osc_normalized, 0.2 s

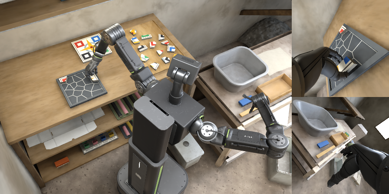R 520 -270 114, 0 0 -100, 100 0 0, 81, tips 13 -10 103, 18 89 104, 3 90 105, -11 90 102, -24 88 86. L 9 614 47, -5 -26 -96, 98 -21 0, 30, tips 13 -17 104, 20 -59 105, 5 -60 106, -8 -36 47, -18 -35 42. Base. Camera -684 -430 1492, 46 38 -80, 70 -71 6

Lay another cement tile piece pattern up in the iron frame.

[0.000, 0.000, 0.000, 0.000, 0.000, 0.000, -1.00, 0.000, 0.000, 0.000, 0.000, 0.000, 0.000, 0.000, 0.000, 0.000, 0.000, 0.000, 0.000, 0.000, 0.000, 0.000, -0.002, 0.000, -0.038, -0.005, 0.002, -0.004, 0.62, 0.000, 0.000, 0.000, 0.000, 0.000, 0.000, 0.000, 0.000, 0.000, 0.000, 0.000, 0.000, 0.000, 0.000, 0.000, 0.000, 0.000, 0.000]
